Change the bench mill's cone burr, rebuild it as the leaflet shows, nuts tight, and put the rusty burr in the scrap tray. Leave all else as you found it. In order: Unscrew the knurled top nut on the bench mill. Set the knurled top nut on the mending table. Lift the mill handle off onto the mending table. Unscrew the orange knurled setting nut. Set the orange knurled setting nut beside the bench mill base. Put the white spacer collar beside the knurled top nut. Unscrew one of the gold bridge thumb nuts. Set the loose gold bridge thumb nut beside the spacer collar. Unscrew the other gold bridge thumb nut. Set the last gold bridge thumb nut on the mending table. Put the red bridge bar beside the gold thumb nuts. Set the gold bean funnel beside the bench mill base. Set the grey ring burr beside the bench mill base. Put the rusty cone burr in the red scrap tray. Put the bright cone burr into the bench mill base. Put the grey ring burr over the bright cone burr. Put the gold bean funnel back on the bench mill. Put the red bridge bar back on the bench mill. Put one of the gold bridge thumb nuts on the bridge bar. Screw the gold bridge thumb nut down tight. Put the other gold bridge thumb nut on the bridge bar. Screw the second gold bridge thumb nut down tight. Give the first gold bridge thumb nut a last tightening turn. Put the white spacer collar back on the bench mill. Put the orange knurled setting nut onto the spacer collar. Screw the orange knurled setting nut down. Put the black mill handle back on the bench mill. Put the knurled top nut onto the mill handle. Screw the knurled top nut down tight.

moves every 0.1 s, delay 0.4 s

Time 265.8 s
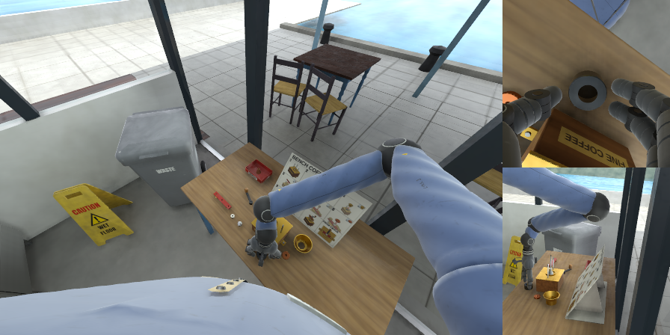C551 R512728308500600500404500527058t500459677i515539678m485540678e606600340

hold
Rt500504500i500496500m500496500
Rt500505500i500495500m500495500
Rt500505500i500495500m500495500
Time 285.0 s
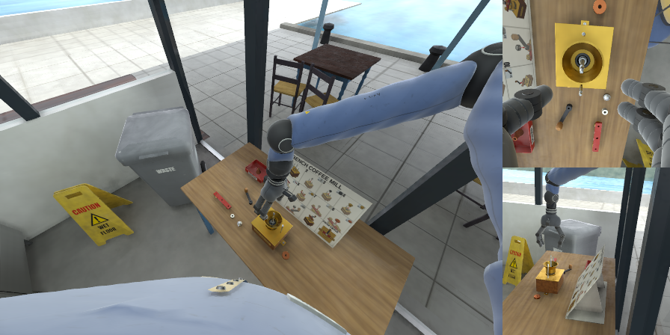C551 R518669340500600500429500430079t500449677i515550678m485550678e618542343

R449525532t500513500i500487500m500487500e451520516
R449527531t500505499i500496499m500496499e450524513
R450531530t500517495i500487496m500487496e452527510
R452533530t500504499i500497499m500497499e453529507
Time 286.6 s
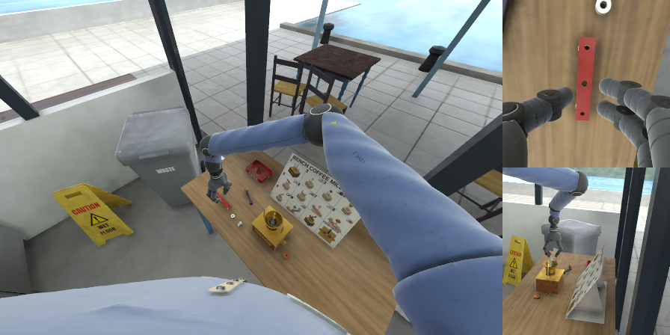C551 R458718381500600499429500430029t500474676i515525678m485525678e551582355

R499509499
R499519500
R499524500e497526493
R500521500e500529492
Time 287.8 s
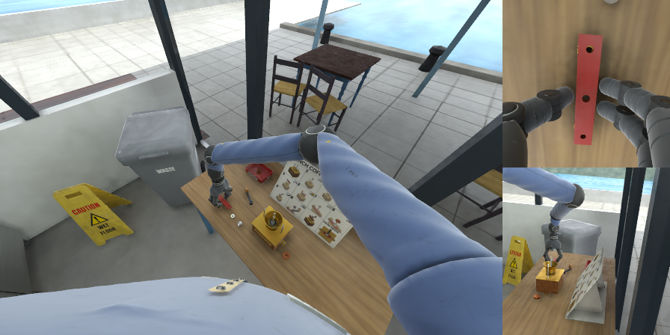C551 R458731381500600500429500430029t500474676i515525678m485525678e550597351

Rt500504500i500495500m500495500
Rt500501500i500495500m500495500
Rt500502499i500498499m500498499
Rt500507498i500495498m500495498
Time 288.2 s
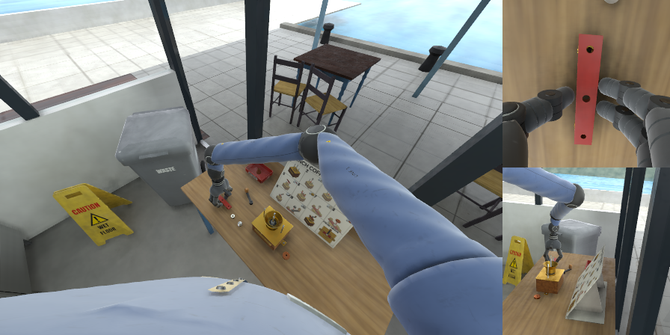C551 R458731381500600500429500430025t500475676i515523678m485523678e550597351

Rt500512496i500493497m500493497
Ri500492497m500492497
Rt500512496i500491497m500491497
Rt500511496
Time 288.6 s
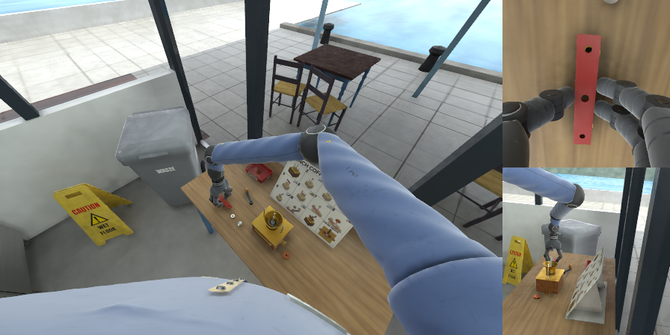C551 R458731381500600500429500430021t500476676i515520678m485520678e550597351

hold
hold
R499492499
R500485499
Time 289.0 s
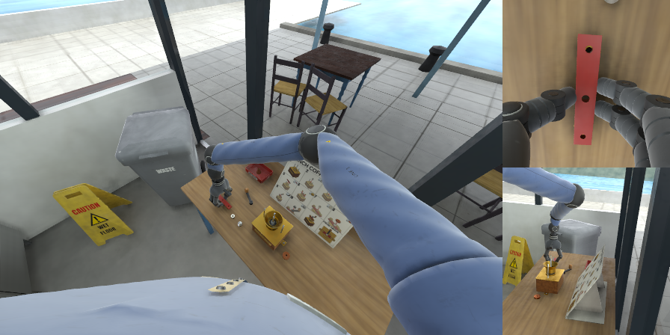C551 R458731381500600500429500430019t500478676i515520678m485520678e550597351

R501475499
R504467497
R512460492
R522456486e531473507
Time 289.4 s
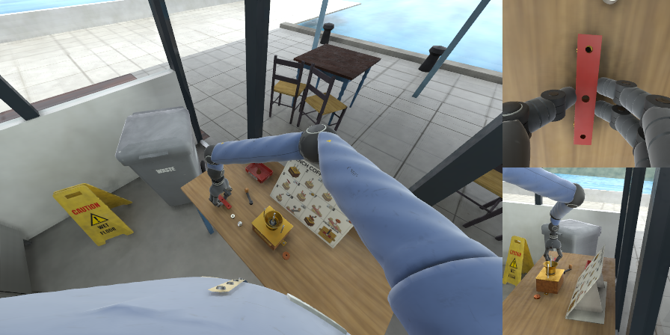C551 R458729381500600500429500430019t500478676i515520678m485520678e550597351

R531455480e541472505
R537455476e544473503
R542459473e548474500
R543461472
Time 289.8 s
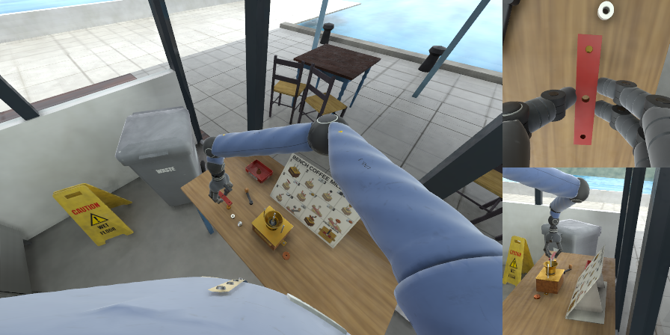C551 R462716379500600501429500430019t500478676i515520678m485520678e556590353

R544463471
R545466469
R546468469
R547470469
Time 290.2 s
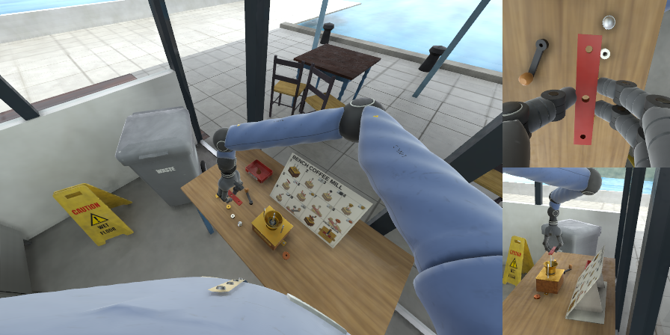C551 R477698369499600502429501430019t500478676i515520678m485520678e575577355

R548473468e551481484
R548476467e547476483
R547481468e541460484
R543488470e531449486
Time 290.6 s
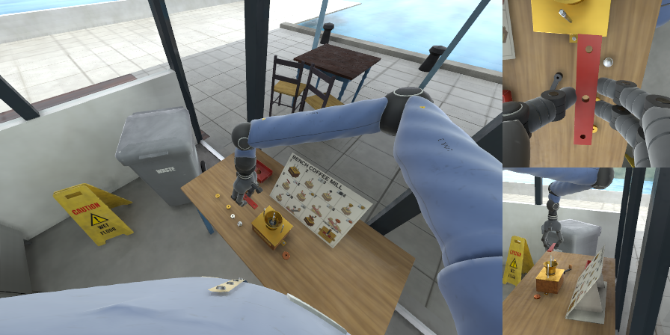C551 R496684357499600502429500430019t500478676i515520678m485520678e596568351

R534498476e526466487
R524508483e520492489
R513515491
R505513497
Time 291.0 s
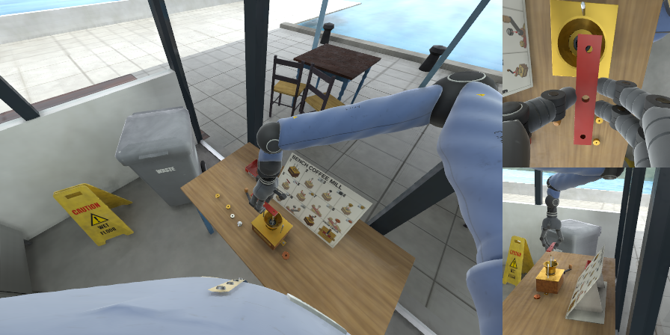C551 R515675344499600502429501430019t500478676i515520678m485520678e615557345

R500508499
hold
hold
hold
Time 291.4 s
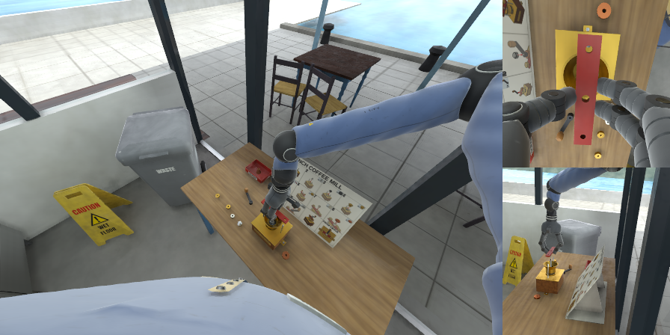C551 R525679338500600500429500430019t500478676i515520678m485520678e622549341

R499501499
R499504500
R499508499
R498511499500501500500
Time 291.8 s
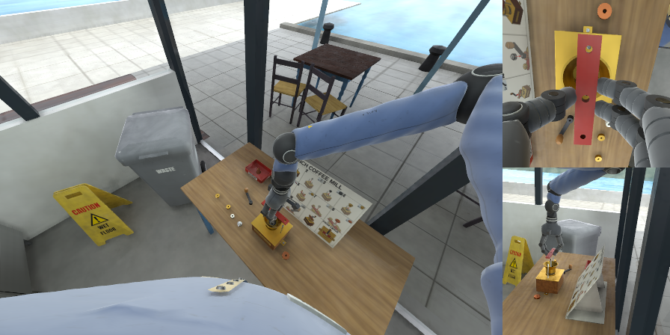C551 R525680338500600500429500430019t500478676i515520678m485520678e622551341

R498514499
R499514499
R500512498
R499507498
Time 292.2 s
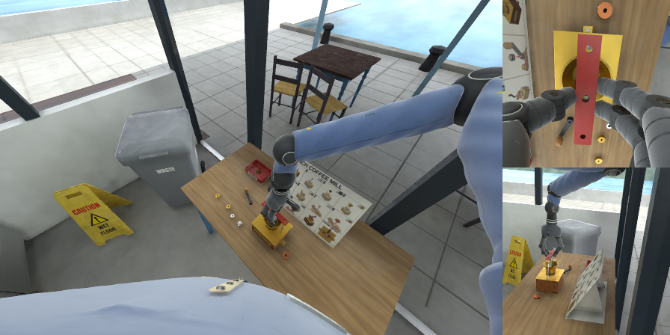C551 R525683338500600500429500430019t500478676i515520678m485520678e622553341

R499503499
hold
hold
hold
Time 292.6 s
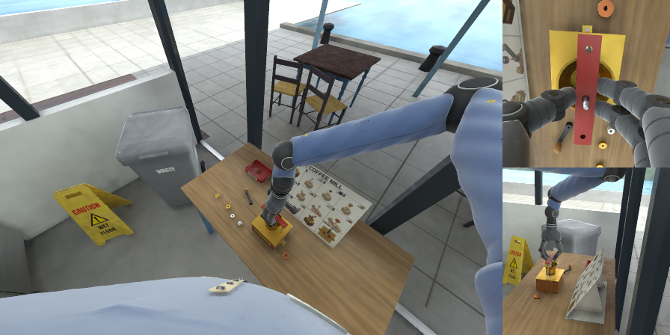C551 R525689337500600500428500430019t500478676i515520678m485519678e622558341

hold
R499500499
R499502500
R499503500
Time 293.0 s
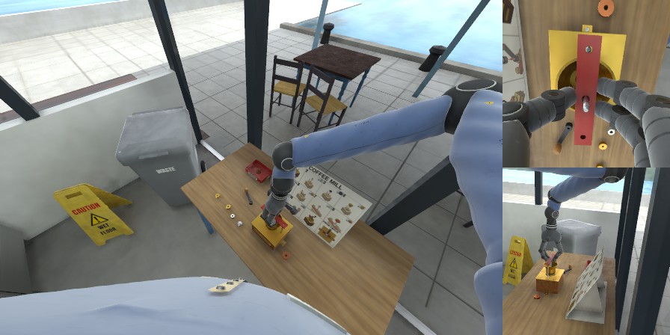C551 R525689337500600500428500430019t500478676i515520678m485520678e622559341

R499504499
R498504499e498502500
R498504499
R499505499
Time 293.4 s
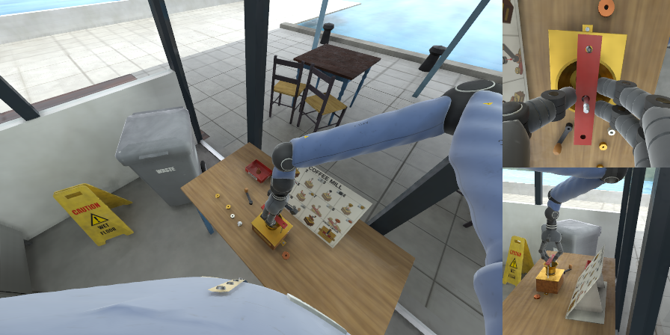C551 R525690338500600500428500430019t500478676i515520678m485520678e622560341

R499504499
R499504499
R499504499
R499504499
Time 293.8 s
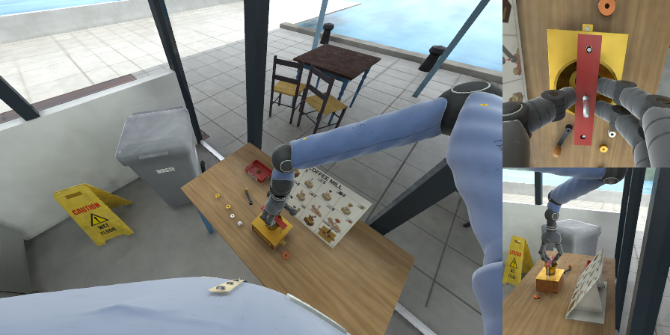C551 R525692338500600500428500430019t500478676i515520678m485520678e621560341

R499504499
R499504499
R499503499
hold
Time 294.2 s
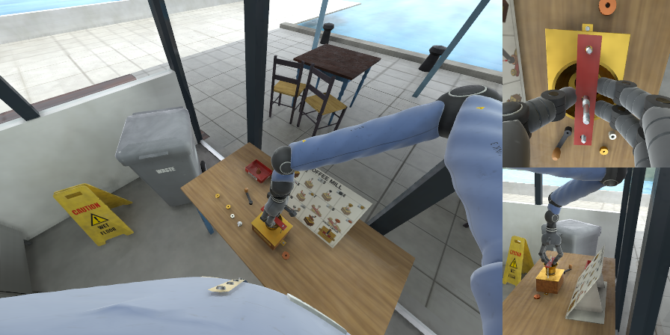C551 R525695337500600500428500430019t500478676i515520678m485520678e621562341

hold
hold
Rt500506498i500496499m500496499
Rt500501500i500499500m500499500
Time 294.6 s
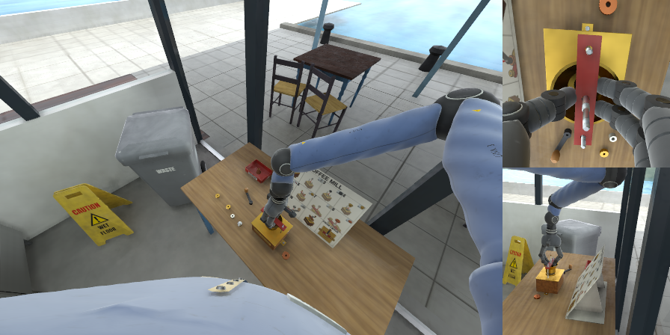C551 R525696337500600500428500430019t500478676i515520678m485520678e621564341

R499498499t500498500i500501500m500501500
Rt500497500i500503500m500503500
R499497500i500503500
R499497500m500502500
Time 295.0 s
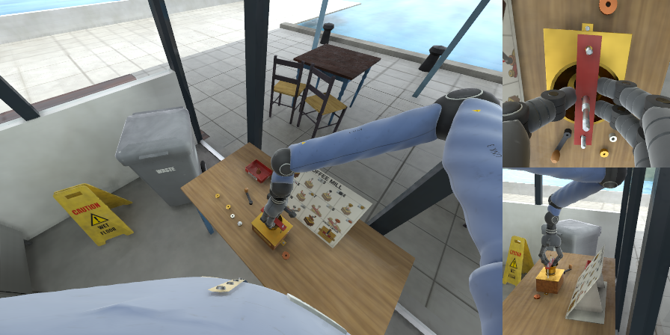C551 R525696337500600500428500430020t500478676i515520678m485520678e621564341

R499494500i500502500m500503500
R499489499i500502500
R498479499t500499500
R498471499
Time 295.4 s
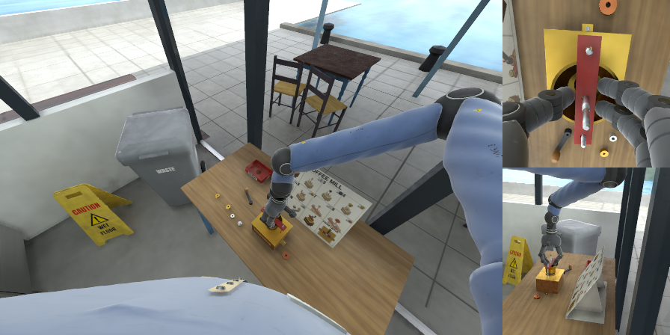C551 R525696338500600500428500430026t500475676i515523678m485523678e621564341

R498461499e503468499
R499455500
R499460499
R499471499
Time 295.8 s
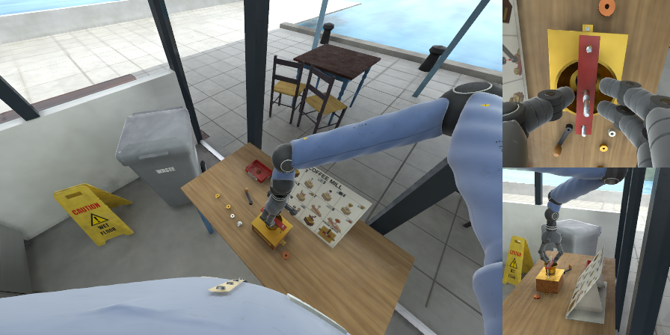C551 R525690337500600500428500430029t500474676i515525678m485525678e622561341

R499485499
R498494500
hold
hold
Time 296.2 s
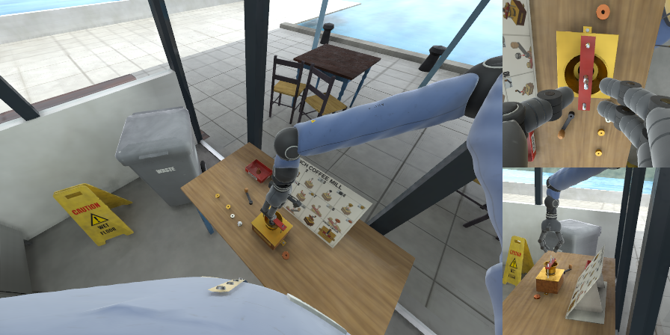C551 R525673337499600501428500430029t500474676i515525678m485525678e623547341

R499499499
hold
Rt500497502i500503501m500503501
Rt500481506i500519505m500519505
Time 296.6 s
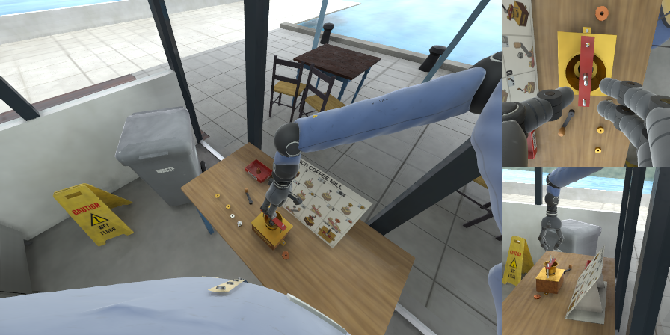C551 R525671338500600500428500431029t500474676i515525678m485525678e623544340

Rt500458506i500536505m500536505
Rt500449500i500553499m500553499
Rt500458495i500547495m500547495
Rt500475494
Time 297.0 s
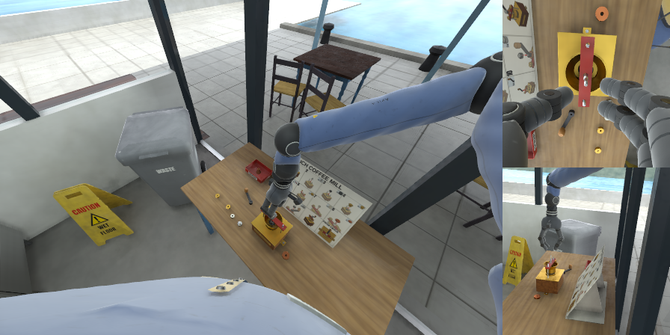C551 R525671338500600500428500430034t500471678i515527679m485527679e623544340

Rt500486496
hold
Rt500498499
R496497501t500509500i500492500m500492500
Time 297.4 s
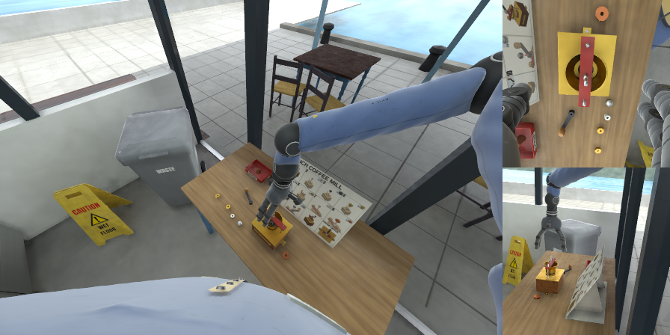C551 R525671338500600500428500431145t500416679i515584680m485584680e623544340

R493493503t500513500i500488500m500488500
R486493508t500511499i500490499m500490499
R477497514t500509499i500491499m500491499
R467504521t500507499i500490499m500490499e469504515
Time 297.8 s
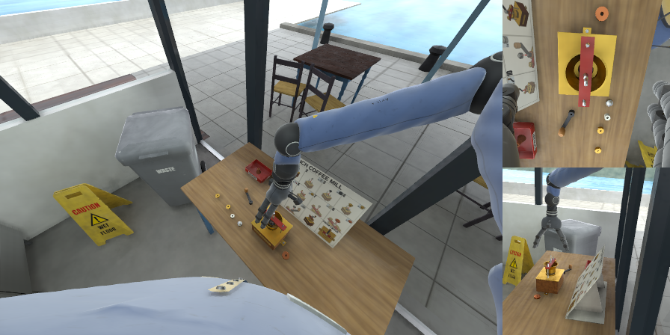C551 R525671338500600500428500431153t500408677i515590679m485590679e623544340

R460510526t500506500i500489500m500489500e461507518
R455515530t500506500i500488500m500488500
R452519532t500507500i500488500m500488500
R450522532t500508500i500488500m500488500
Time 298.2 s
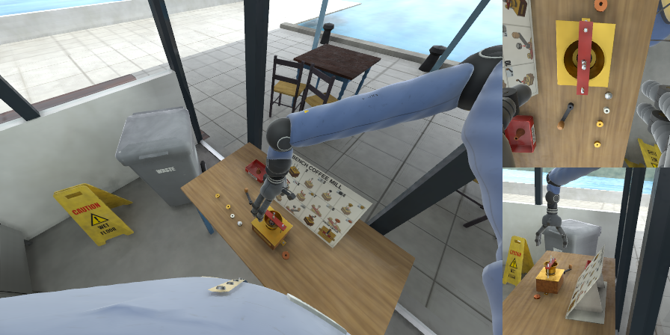C551 R518670342500600500428500431129t500423677i515574678m485575678e618544343

R450524533t500508500i500488500m500488500
R450526532501500500500t500508500i500488499m500488499e448522513
R451528532t500509500i500488494m500488494e449521510
R452530532t500510500i500488488m500488488e451525507
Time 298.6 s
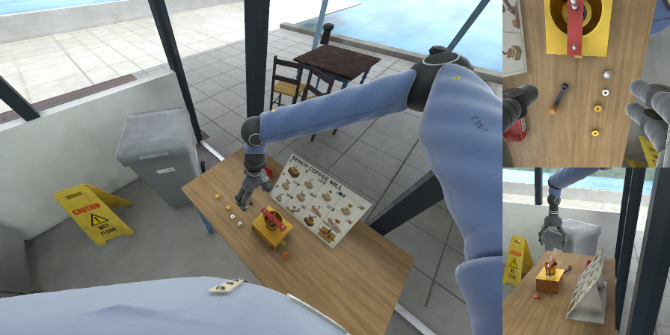C551 R500678355500600499428500430106t500432676i515560678m485560678e601549351

R453531531t500510500i500487484m500487484e449524505
R454536529t500510497i500489488m500489488
R456536530t500512490i500490494m500490494
R460539527t500512485i500491498m500491498
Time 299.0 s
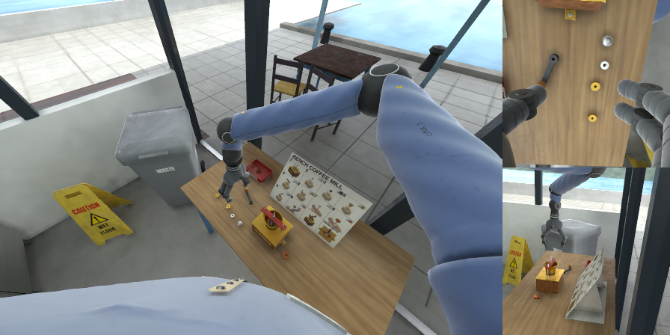C551 R480689369501600499428500430079t500442676i515543674m485544674e579558356

R465540524t500512486i500495500m500495500e457540493
R473539518t500510492i500496500m500496500e468545490
R482535512t500507497e478542489
R490528507t500506499e488535490
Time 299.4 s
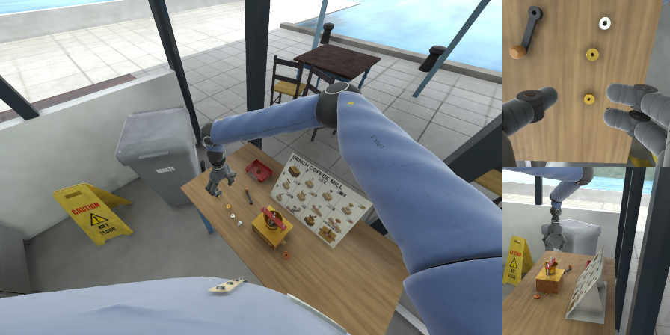C551 R461703382501600498428499430050t500457670i515529660m485529660e557568357

R496520503t500505500e494525493
R500512500e498517496
R501504500t500505499i500498499m500498499e501509498
Rt500502500i500499500m500499500
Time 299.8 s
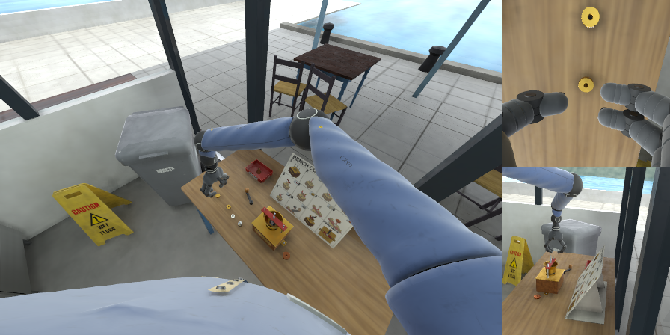C551 R451719389500600499428499430032t500470659i515524660m485524660e542585354

Rt500502499i500497499m500497499
Rt500499500i500501500m500501500
hold
Rt500499501
